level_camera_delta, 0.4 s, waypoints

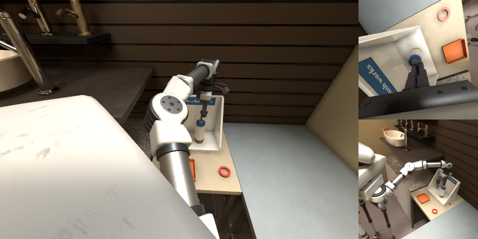R 127 396 612, 0 100 2, -23 2 -97, 6. Base. Head 50 36. Camera 1493, 0 59 81, 100 0 0

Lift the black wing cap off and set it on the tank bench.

R515539457500596502494 B500500500
